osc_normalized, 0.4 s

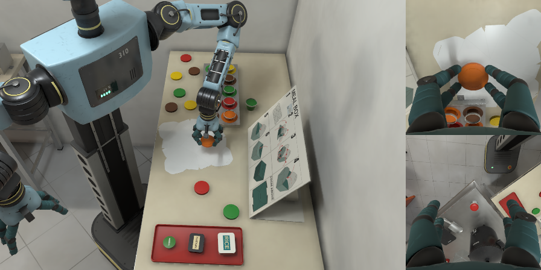R 269 -393 373, 0 0 -100, 0 100 0, 112, tips 19 -66 131, 19 66 131, -19 66 131, -19 -66 131. L 244 256 78, 1 -1 -100, -81 -59 0, 40, tips 19 27 131, 19 -28 131, -19 -30 131, -19 29 131. Base. Camera 805 -406 1134, -43 48 -76, 75 66 0

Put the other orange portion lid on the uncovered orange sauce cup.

[-0.002, 0.002, 0.001, 0.000, 0.000, 0.000, -1.00, 0.000, 0.000, 0.000, 0.000, 0.000, 0.000, 0.000, 0.000, 0.000, 0.000, 0.000, 0.000, -0.133, 0.540, -0.002, 0.003, 0.010, 0.039, 0.55, 0.000, 0.000, 0.000, 0.000, 0.000, 0.000, 0.000, 0.000, 0.000, 0.000, 0.000, 0.000, 0.000, 0.000, 0.000]
